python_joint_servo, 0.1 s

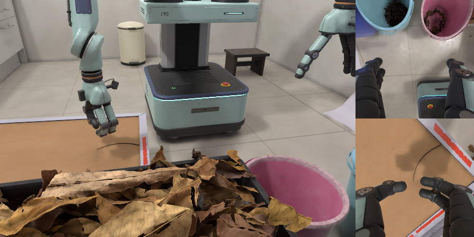R joints 27 66 -8 85 -35 25 -41, 556 -464 279, 0 1 -100, 86 51 0, 29, tips 0 -30 159, 15 21 160, -15 21 160. L joints -8 58 -19 82 -19 48 80, 681 240 484, 0 0 -100, 0 -100 0, 152, tips 0 92 177, 15 -91 178, -15 -91 178. Torso joints 211. Camera 1336 -380 716, -86 20 -46, 22 98 1
right.servo_j([0.476, 1.155, -0.136, 1.486, -0.604, 0.431, -0.711])
right.gripper.move(0.029)
right.move_thumb(0.000, -0.030, 0.159)
right.move_index(0.015, 0.021, 0.160)
right.move_middle(-0.015, 0.021, 0.160)
left.servo_j([-0.147, 1.012, -0.328, 1.425, -0.330, 0.839, 1.403])
left.gripper.move(0.152)
left.move_thumb(0.000, 0.092, 0.177)
left.move_index(0.015, -0.091, 0.178)
left.move_middle(-0.015, -0.091, 0.178)
torso.move(0.211)

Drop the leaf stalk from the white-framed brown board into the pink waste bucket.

right.servo_j([0.468, 1.183, -0.159, 1.472, -0.577, 0.402, -0.650])
right.gripper.move(0.023)
right.move_thumb(0.000, -0.024, 0.159)
right.move_index(0.015, 0.020, 0.160)
right.move_middle(-0.015, 0.020, 0.160)
left.servo_j([-0.140, 1.005, -0.329, 1.432, -0.330, 0.836, 1.396])
